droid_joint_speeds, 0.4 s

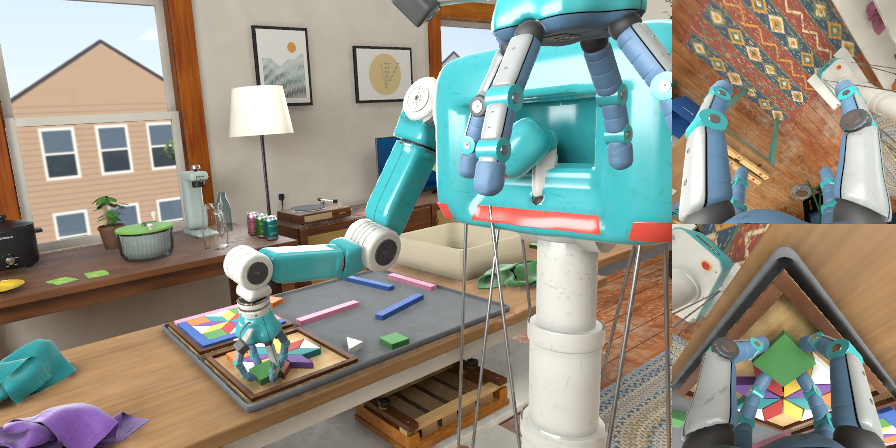R joints 18 13 2 79 6 -105 92, 383 -372 38, -12 -12 -99, -3 -99 12, 46, tips 0 -30 123, 30 0 123, 0 29 123, -29 0 124. L joints 86 55 -62 75 -85 105 -52, 497 292 448, 0 1 -100, -1 -100 -1, 126, tips 0 73 123, 73 0 123, 0 -73 123, -73 0 123. Torso joints 589. Base. Camera 804 466 479, -58 -79 -18, -80 60 -7

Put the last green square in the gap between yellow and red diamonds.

[0.00, 0.01, 0.01, 0.10, 0.00, -0.11, 0.00, 0.57, 0.000, -0.004, 0.000, 0.006, 0.000, 0.001, 0.000, 0.008, 0.001, -0.008, 0.000, 0.001, 0.00, 0.00, 0.00, 0.00, 0.00, 0.00, 0.00, 0.00, 0.000, 0.000, 0.000, 0.000, 0.000, 0.000, 0.000, 0.000, 0.000, 0.000, 0.000, 0.000, 0.000, 0.000, 0.000, 0.000]
